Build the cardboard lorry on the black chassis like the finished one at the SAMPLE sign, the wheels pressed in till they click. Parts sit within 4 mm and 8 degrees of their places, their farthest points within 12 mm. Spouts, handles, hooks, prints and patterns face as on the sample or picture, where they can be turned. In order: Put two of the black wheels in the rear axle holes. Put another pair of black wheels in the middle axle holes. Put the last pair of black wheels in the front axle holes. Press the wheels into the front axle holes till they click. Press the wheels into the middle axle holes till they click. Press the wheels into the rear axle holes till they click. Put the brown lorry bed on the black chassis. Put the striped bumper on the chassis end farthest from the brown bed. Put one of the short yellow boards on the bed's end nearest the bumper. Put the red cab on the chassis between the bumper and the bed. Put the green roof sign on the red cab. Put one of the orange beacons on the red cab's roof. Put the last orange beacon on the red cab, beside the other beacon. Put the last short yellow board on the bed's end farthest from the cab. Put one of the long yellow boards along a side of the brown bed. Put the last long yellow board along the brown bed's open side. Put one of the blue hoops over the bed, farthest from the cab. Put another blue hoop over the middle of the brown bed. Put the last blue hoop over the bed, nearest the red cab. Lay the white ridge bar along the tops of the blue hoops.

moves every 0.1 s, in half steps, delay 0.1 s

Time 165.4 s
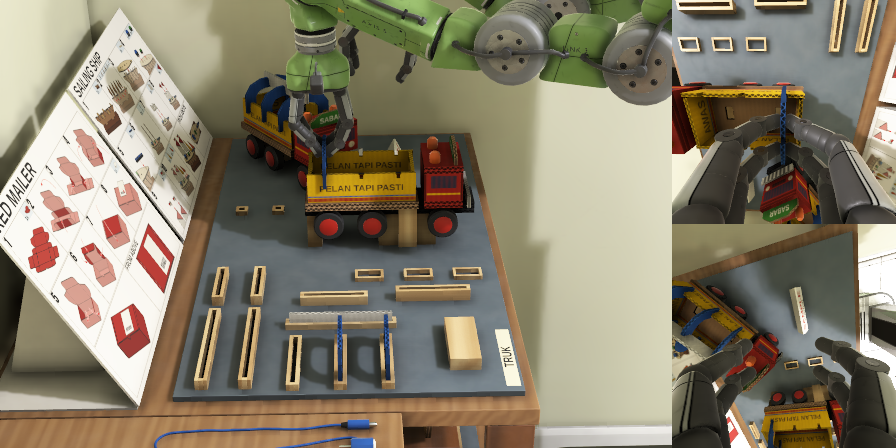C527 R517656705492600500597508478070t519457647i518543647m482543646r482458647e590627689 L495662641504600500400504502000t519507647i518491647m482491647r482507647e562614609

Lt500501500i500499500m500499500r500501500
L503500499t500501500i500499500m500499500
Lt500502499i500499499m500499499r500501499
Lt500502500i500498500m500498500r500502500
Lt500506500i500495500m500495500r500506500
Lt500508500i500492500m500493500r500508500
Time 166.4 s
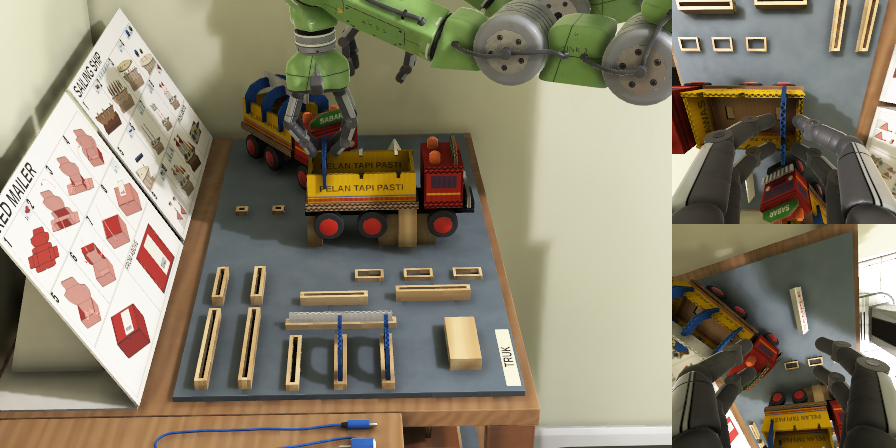C527 R517656705492600500597508478070t519457647i518543647m482543646r482458647e590627689 L495663641504600501400504502019t519517646i518483646m482483647r482517646e562614609

L503472497
L504456489
L504452474
L505470449
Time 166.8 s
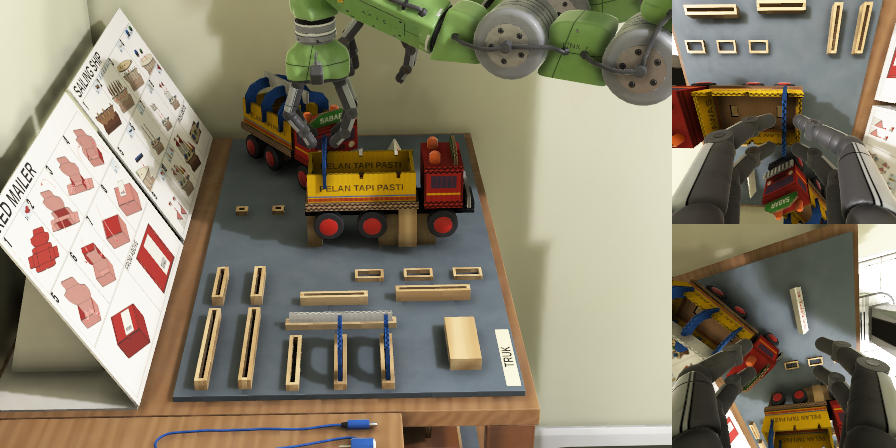C527 R517656705492600500597508478070t519457647i518543647m482543646r482458647e590627689 L495656640504600501400504502018t519517646i518483646m482483647r482517646e562610608

L508496427499500502500
L509516411
L509526404
L508532400500498500500
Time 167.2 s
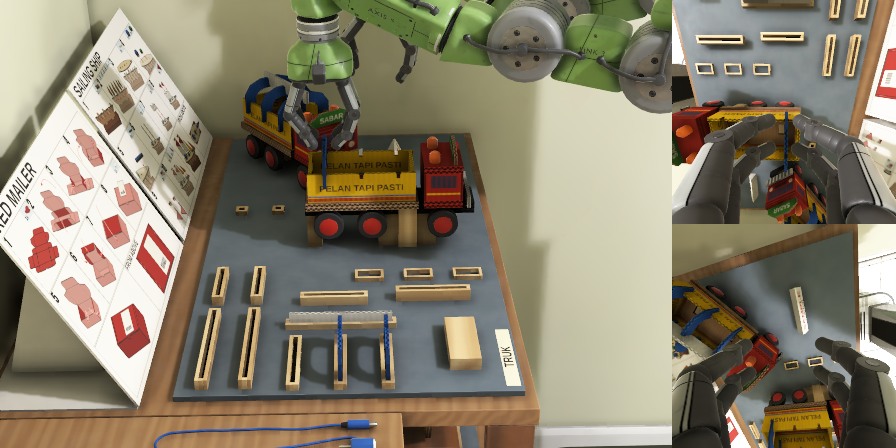C527 R517656705492600500597508478070t519457647i518543647m482543646r482458647e590627689 L496656624502600501400502502018t519517646i518483646m482483647r482517646e567613599

L508534400
L508534400
L509532402
L510532400497500501500
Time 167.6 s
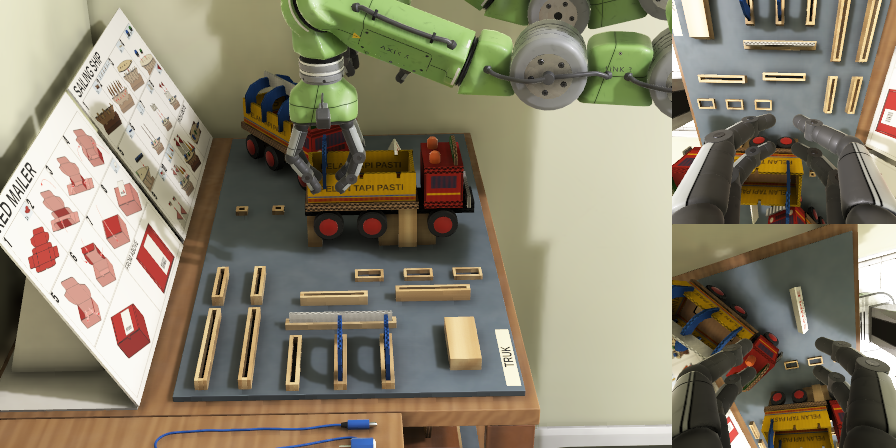C527 R517656705492600500597508478070t519457647i518543647m482543646r482458647e590627689 L497663602502600501400502501018t519517646i518483646m482483647r482517646e571618590

L510532400
L508532402499500502500
L508532402
L509532402
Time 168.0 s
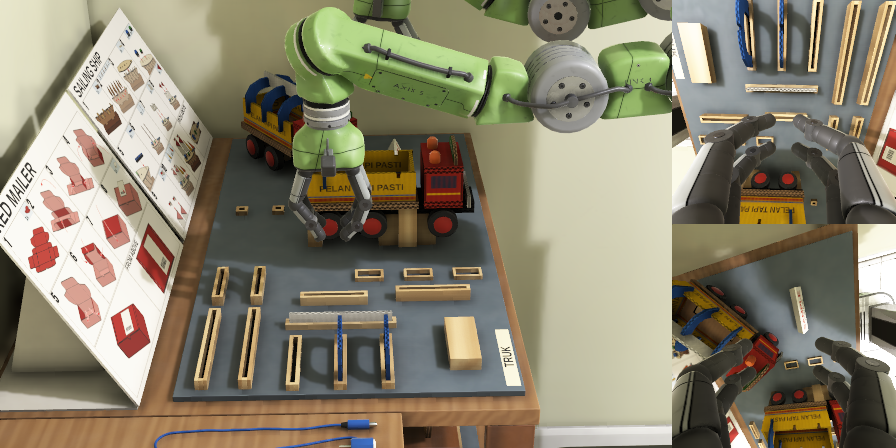C527 R517656705492600500597508478070t519457647i518543647m482543646r482458647e590627689 L498670581501600501400501501018t519517646i518483646m482483647r482517646e574622582

L509532402
L508534406497498501500
L507538416
L506546441
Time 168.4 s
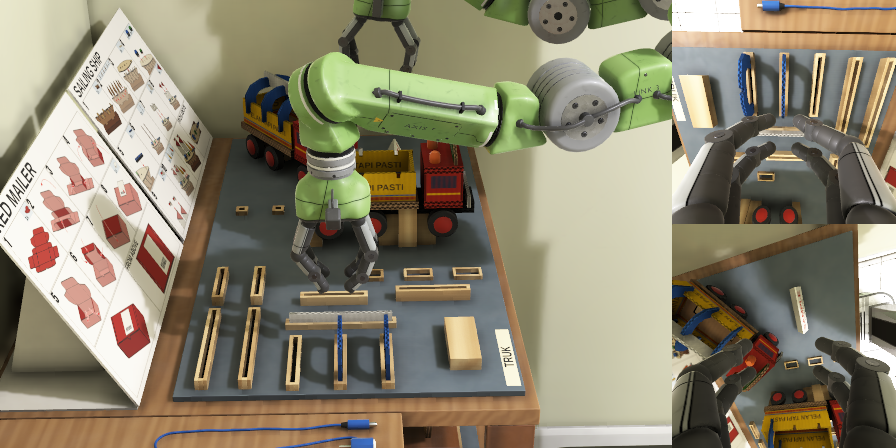C527 R517656704492600500597508478070t519457647i518543647m482543646r482458647e590627689 L500677562501600501400501501018t519517646i518483646m482483647r482517646e574625577

L504552468499500502500
L504544489
L503530497
L502516501
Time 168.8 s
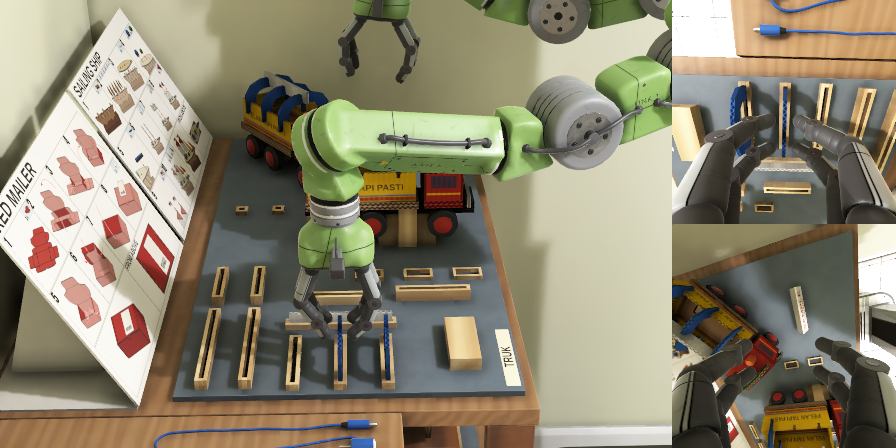C527 R517656704492600500597508478070t519457647i518543647m482543646r482458647e590627689 L500688553501600501400501501018t519517646i518483646m482483647r482517646e574630573

hold
L502498501
hold
hold
hold
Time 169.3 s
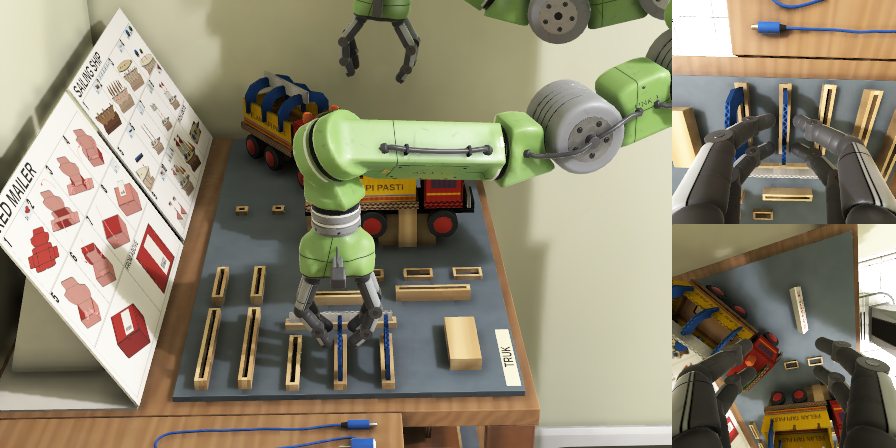C527 R517656704492600500597508478070t519457647i518543647m482543646r482458647e590627689 L500690553500600501400500500018t519517646i518483646m482483647r482517646e575630573

L501498503
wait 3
Lt500495500i500505500m500506500r500496500
hold
Lt500495500i500505500m500506499r500495500
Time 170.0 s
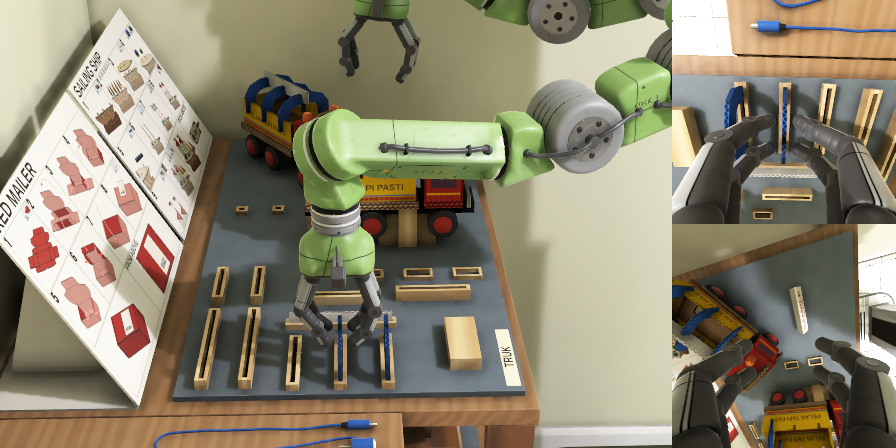C527 R517656704492600500597508478070t519457647i518543647m482543646r482458647e590627689 L500690554500600501400500500017t519516646i518484647m482484647r482516646e574630574

Lt500495500i500505500m500506499r500495500
Lt500495500i500505500m500506500r500495500
Lt500495500i500505500r500495500
Lt500501500i500505500m500499500r500495500
